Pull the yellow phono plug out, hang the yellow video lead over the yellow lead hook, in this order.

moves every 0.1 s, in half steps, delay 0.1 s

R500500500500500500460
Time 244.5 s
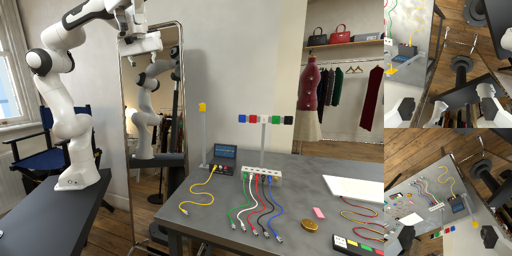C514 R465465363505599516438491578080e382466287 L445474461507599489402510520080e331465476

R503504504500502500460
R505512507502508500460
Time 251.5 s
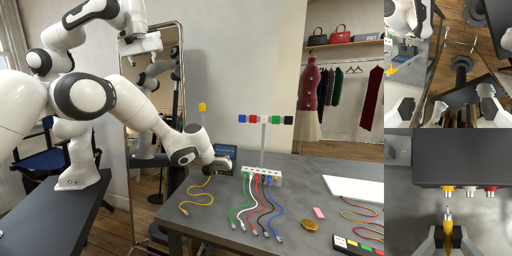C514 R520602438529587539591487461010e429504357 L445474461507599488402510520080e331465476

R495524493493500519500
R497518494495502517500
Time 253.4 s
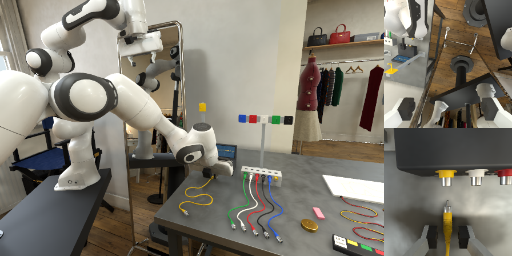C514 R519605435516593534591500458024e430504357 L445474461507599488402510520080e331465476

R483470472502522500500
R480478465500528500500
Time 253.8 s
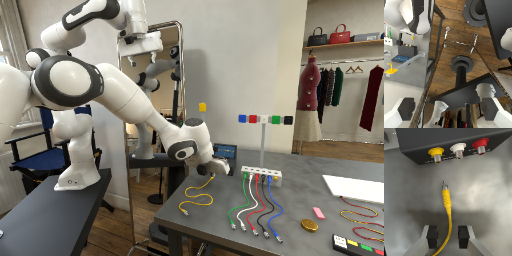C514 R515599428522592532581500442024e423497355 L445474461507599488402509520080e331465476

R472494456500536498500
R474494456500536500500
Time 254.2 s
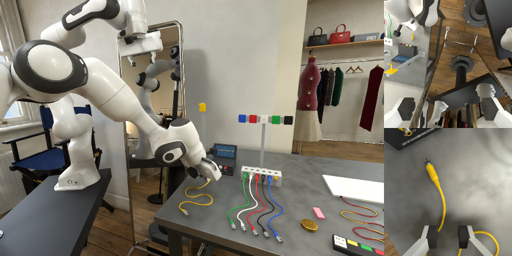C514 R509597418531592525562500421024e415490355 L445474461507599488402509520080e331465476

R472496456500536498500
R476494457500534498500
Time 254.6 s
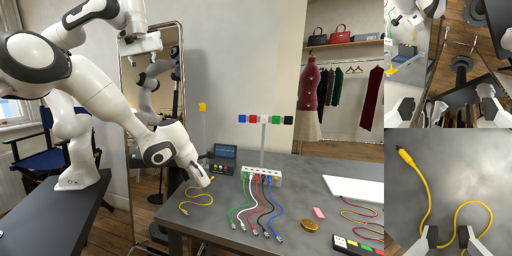C514 R504596409537591516539501408024e406487356 L445474461507599488402509520080e331465476

R489498482500514498500
R496500489498508498500
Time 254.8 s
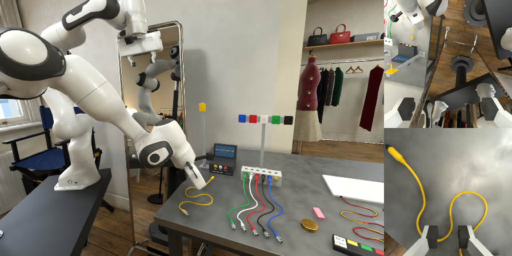C514 R502596406538591514531501405024e402486356 L445474461507599488402510520080e331465476

hold
hold
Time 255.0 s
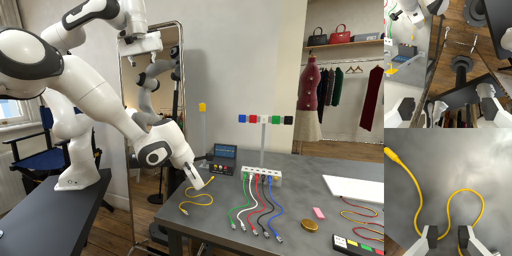C514 R501596405539591512529500404024e401486356 L445474461507599488402510520080e331465476

R500500500
hold
R500502500
R504508501500498500500
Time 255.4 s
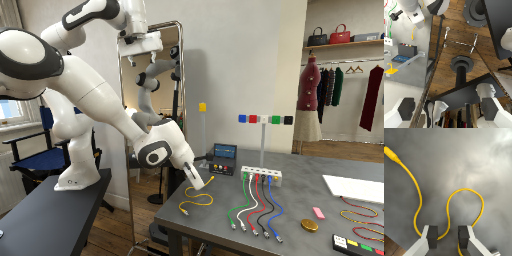C514 R501596405539591512529500404024e400486357 L445474461507599489402510520080e331465476

R507518503
R511528502500496500500
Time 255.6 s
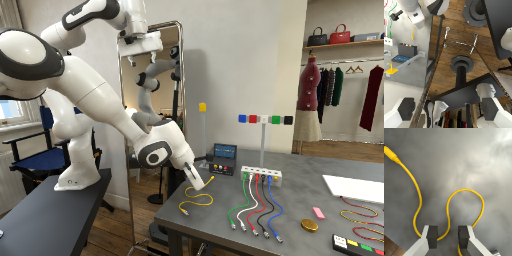C514 R502596405539591512530500405024e401486357 L445474461507599489402510520080e331465476

R513534504500494500500
R515536504500494500500
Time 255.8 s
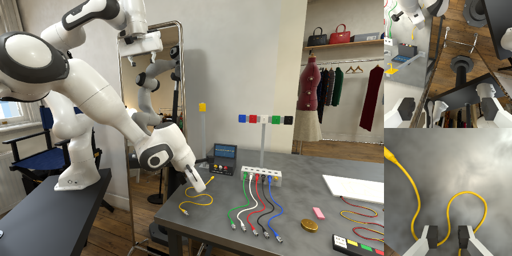C514 R503599406539591512531500405024e403488358 L445474461507599489402510520080e331465476

R509532505
R504526501502498500500
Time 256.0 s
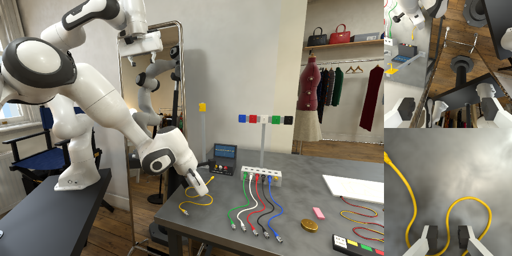C514 R504604406538591513533499406024e407490359 L445474461507599489402510520080e331465476

R502516502502498500500
R502510500
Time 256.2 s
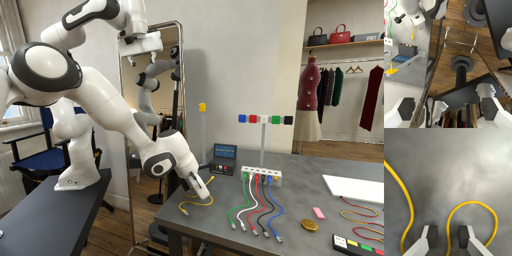C514 R505606407538591514534500406024e409492360 L445474461507599489402510520080e331465476

hold
R500502500
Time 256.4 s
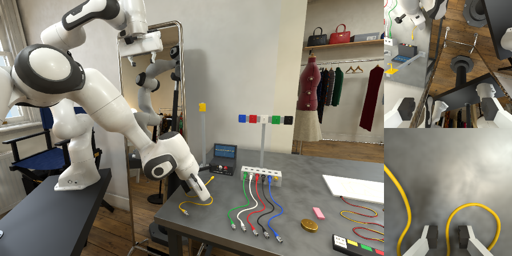C514 R505608407538591514534500406024e410492360 L445474461507599489402510520080e331465476

R500502500
hold
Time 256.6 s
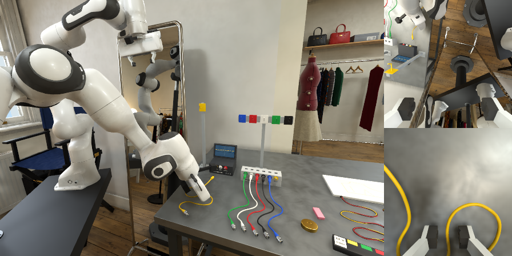C514 R505608407538591514534500406024e410493360 L445474461507599489402510520080e331465476

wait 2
R500500500500500500476
hold
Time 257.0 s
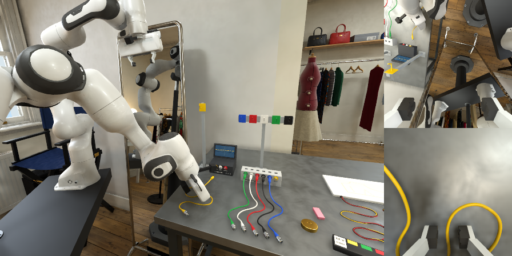C514 R505608407538591514534500406024e410493360 L445474461507599489402510520080e331465476

hold
hold
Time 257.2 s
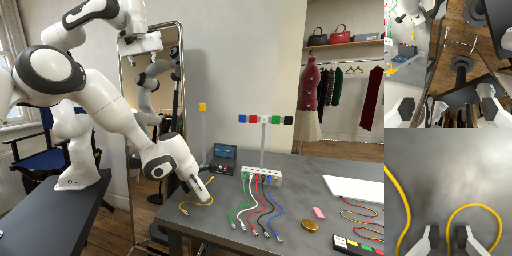C514 R505608407538591514534500406010e410493360 L445474461507599489402510520080e331465476

hold
hold
R500498500
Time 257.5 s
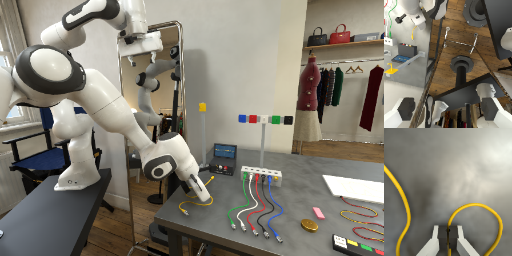C514 R505608407538591514534500406002e410493360 L445474461507599489402510520080e331465476

R500492500
R500482500502502502500
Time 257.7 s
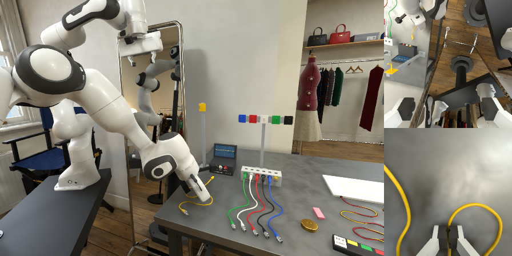C514 R505608407538591514534500406002e410493360 L445474461507599489402510520080e331465476

R500470502505506503500
R500456502507508503500
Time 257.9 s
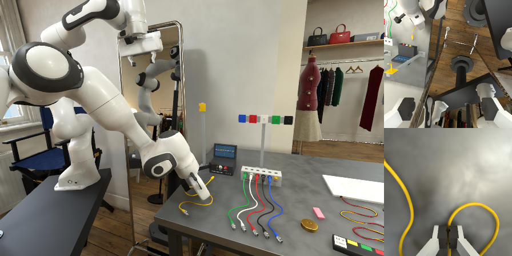C514 R505605407538591515533502406002e409491359 L445474461507599488402510520080e331465476

R499442504509510505500e475472482
R501426504511514506500
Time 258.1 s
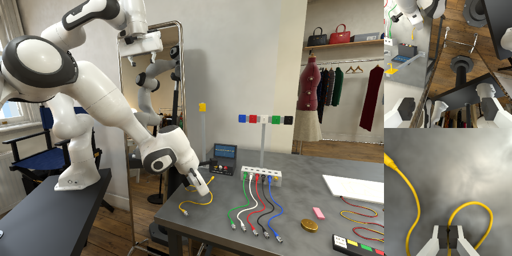C514 R505600407537591516530505405002e408489357 L445474461507599488402510520080e331465476

R499414508514518508500
R499406506516520509500
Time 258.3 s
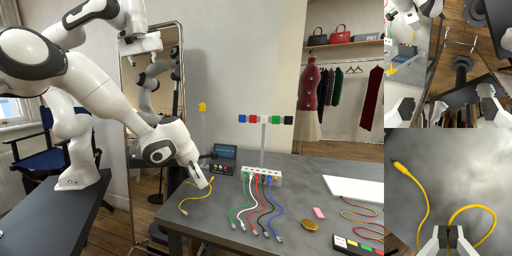C514 R505591408536591519524510403002e405485354 L445474461507599488402510520080e331465476

R499402508518520509500
R501400508518522509500
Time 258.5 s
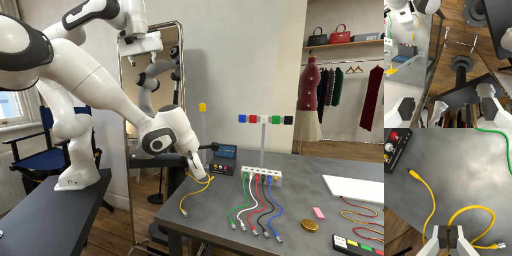C514 R505581408534591522516518403002e402481350 L445474461507599488402510520080e331465476

R501400508518522509500
R500402510518520509500
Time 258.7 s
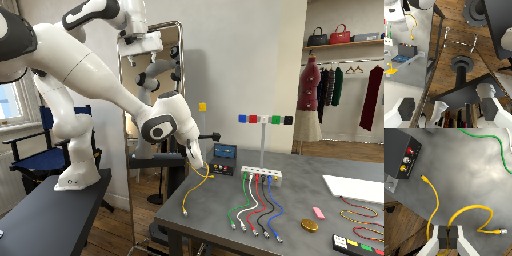C514 R505569409534591525506525403002e399477344 L445474461507599488402510520080e331465476

R500406514518520509500
R502412522516518509500
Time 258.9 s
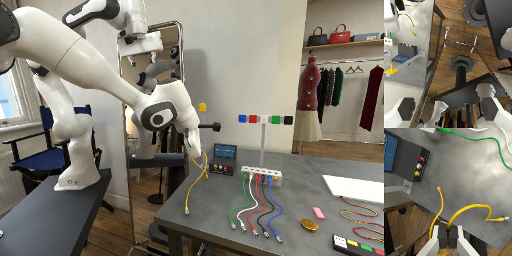C514 R505559410533590529497532405002e398473338 L445474461507599488402510520080e331465476

R501418528514516508500e493490481
R500424535513516506500
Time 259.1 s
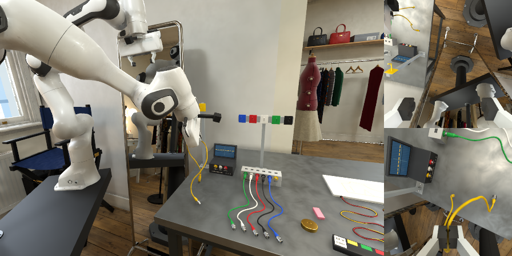C514 R505549413532589532490537408002e397471334 L445474461507599489402510520080e331465476

R499430543511514504500
R502436548511512504500
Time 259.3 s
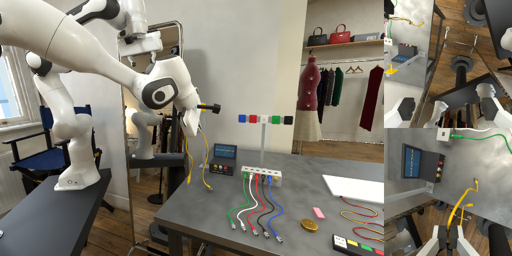C514 R505541417532588534483541410002e397471333 L445474461507599489402510520080e331465476

R501440555511510504500
R499444555509508503500
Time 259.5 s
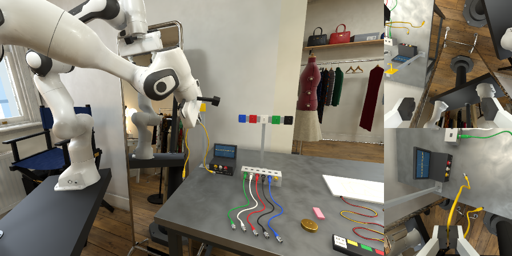C514 R505534423532588536478544413002e396471334 L445474461507599489402510520080e331465476

R501444555509508503500
R501446553509510505500
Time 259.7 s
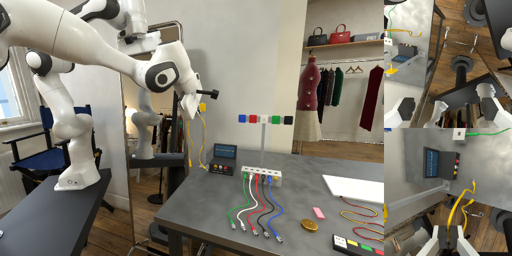C514 R505528429532587538475546415002e396472337 L445474461507599489402510520080e331465476

R500452547509508503500
R501460538506506501500
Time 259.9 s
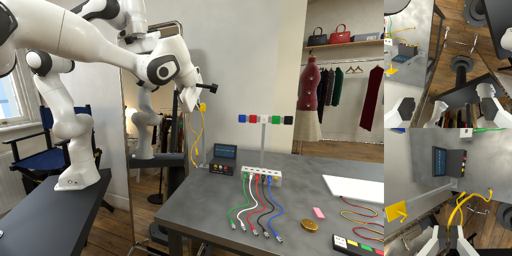C514 R505522435532586539470548418002e396474340 L445474461507599489402510520080e331465476

R501468530507506503500
R500478524
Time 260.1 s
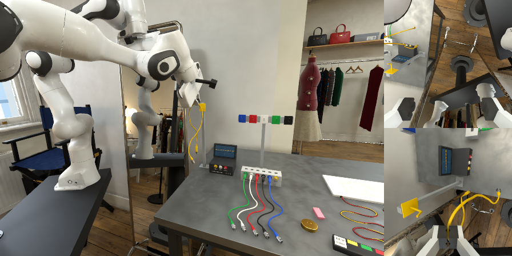C514 R505518439532586540468550419002e397475343 L445474461507599489402510520080e331465476

R501484516502502500500
R501492508502502500500
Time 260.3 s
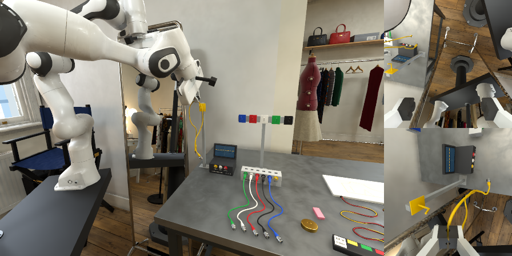C514 R505516441532586541467550420002e397476344 L445474461507599489402510520080e331465476

R501496504
hold
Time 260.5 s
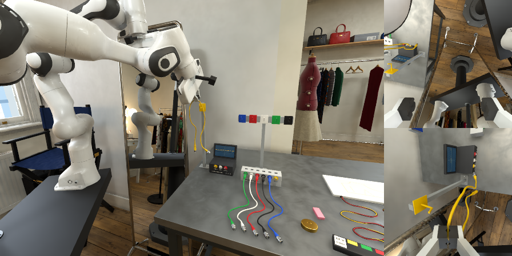C514 R505515442532585541466551421002e397477345 L445474461507599489402510520080e331465476

hold
hold
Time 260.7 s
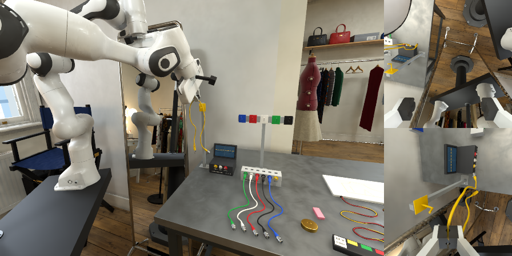C514 R505515442532585541466551421002e397477345 L445474461507599489402510520080e331465476

hold
hold
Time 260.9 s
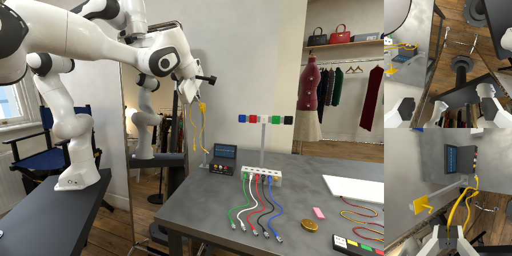C514 R505515442532585541466551421002e397477345 L445474461507599489402510520080e331465476

hold
hold
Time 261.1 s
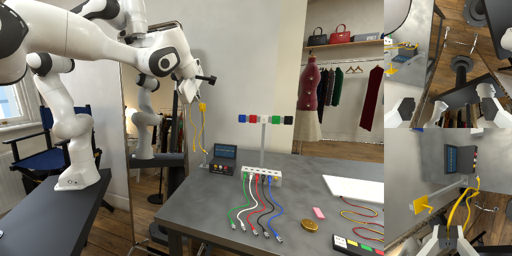C514 R505515442532585541466551421002e397477345 L445474461507599489402510520080e331465476

hold
hold
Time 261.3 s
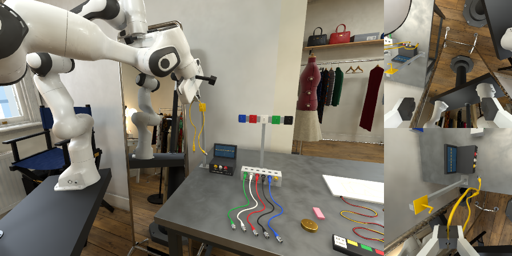C514 R505515442532585541466551421002e397477345 L445474461507599489402510520080e331465476

hold
hold
